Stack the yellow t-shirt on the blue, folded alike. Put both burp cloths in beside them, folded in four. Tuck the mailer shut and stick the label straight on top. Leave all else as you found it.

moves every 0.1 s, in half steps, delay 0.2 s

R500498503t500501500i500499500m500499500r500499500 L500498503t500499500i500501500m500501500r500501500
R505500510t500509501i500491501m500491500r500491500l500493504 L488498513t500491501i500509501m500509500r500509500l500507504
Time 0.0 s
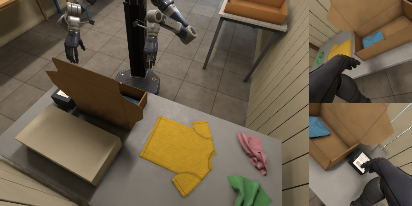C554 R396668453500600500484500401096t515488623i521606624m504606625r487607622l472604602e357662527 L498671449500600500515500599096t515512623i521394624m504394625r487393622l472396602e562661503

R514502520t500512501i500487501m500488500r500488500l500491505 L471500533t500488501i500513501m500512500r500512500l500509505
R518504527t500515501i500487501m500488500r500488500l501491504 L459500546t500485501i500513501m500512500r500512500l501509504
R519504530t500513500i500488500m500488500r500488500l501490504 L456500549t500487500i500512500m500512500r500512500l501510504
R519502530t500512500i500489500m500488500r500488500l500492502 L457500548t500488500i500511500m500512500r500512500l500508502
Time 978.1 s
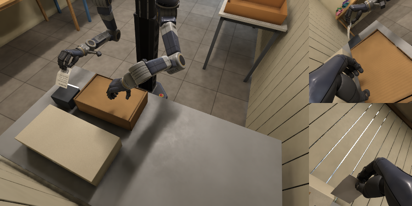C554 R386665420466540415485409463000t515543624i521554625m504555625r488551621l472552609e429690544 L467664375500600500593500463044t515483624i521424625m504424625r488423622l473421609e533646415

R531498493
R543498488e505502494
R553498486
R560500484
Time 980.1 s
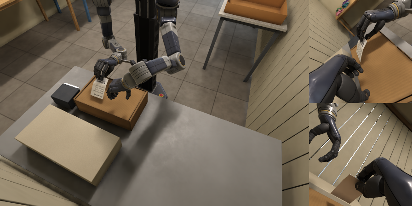C554 R441666403465540415485408463000t515543624i521554625m504555625r488551621l472552609e424693521 L467664375500600500593500463044t515483624i521424625m504424625r488423622l473421609e533646415

R531506493
R517512496
R510516501t501508497i499492496m500497499
R509512502
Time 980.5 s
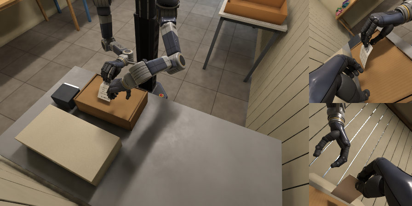C554 R449668400465541416484409462000t515543624i521554625m504555625r488551621l472552609e425692515 L467664375500600500593500463044t515483624i521424625m504424625r488423622l473421609e533646415

R504508501
hold
hold
hold
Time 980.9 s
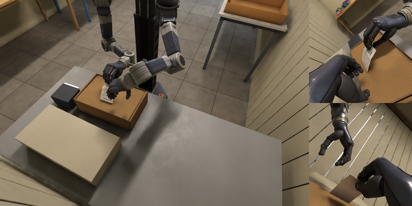C554 R450670400465541416484409462000t515543623i520554624m504555625r488551621l472552609e425692515 L467664375500600500593500463044t515483624i521424625m504424625r488423622l473421609e533646415

hold
hold
R499500501499502501500
R499502501499504501500
R501502501500504500500
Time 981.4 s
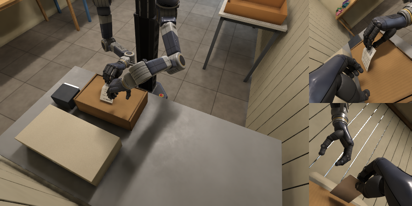C554 R449670400464541416484409463000t515543623i520554624m504555625r488551621l472552609e425692515 L467664375500600500593500463044t515483624i521424625m504424625r488423622l473421609e533646415

R501502501500504500500
R499504501
R497504503
R497504503
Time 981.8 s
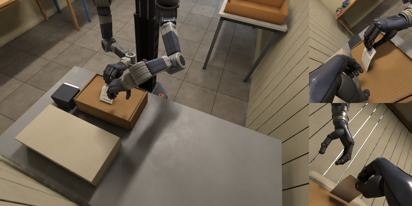C554 R450671400462541417483409463000t515543623i520554624m504555625r488551621l472552609e426692513 L467664375500600500593500463044t515483624i521424625m504424625r488423622l473421609e533646415

R500506503
R500506506501500499500
R502508510504500498500
R502508510505500497500
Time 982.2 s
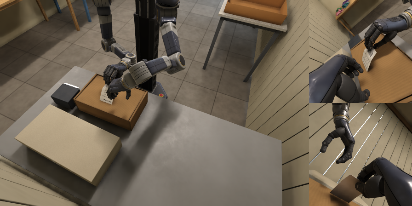C554 R450673400462542417483409462000t515543623i520554624m504555625r488551621l472552609e426692514 L467664375500600500593500463044t515483624i521424625m504424625r488423622l473421609e533646415

R502506510505500497500
R502506510505500497500i500492497m500496498
R503508511504500498500
R502508510505500497500
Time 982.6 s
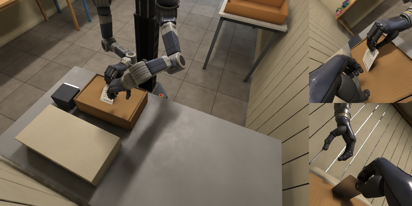C554 R450675402463546419481411458000t515543623i520554625m504555625r488551621l472552609e426692515 L467664375500600500593500463044t515483624i521424625m504424625r488423622l473421609e533646415

R502508507507500498500
R500508506507500498500
R502510507507500495500
R500510508507502495500
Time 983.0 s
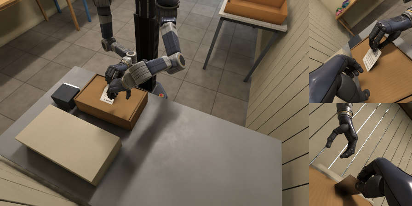C554 R451677403464550421480413454000t515543623i521554625m504554625r488551621l472552609e426692516 L467664375500600500593500463044t515483624i521424625m504424625r488423622l473421609e533646415

R500510508505500497500
R500508506505500497500
R500506503505500497500
R500504503505500497500
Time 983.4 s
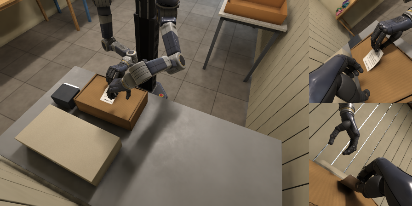C554 R451680404465555424477417450000t515543623i521554625m504554625r488551621l472552609e426692516 L467664375500600500593500463044t515483624i521424625m504424625r488423622l473421609e533646415

R499506504504500498500
R499506504504500498500
R500508503505500497500
R499506501505500497500
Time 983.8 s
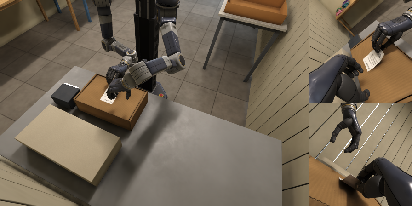C554 R451681405466558426476419447000t515543623i521554625m504554625r488551621l472552609e426692516 L467664375500600500593500463044t515483624i521424625m504424625r488423622l473421609e533646415

R499506501504500498500
hold
R499500504
hold
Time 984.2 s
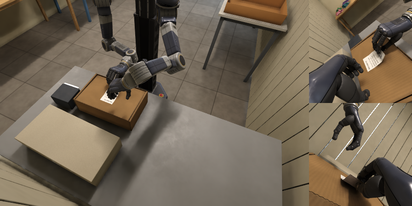C554 R452683405467561428475421445000t515543624i521554625m504554625r488551621l472552609e426692516 L467664375500600500593500463044t515483624i521424625m504424625r488423622l473421609e533646415

hold
hold
hold
hold
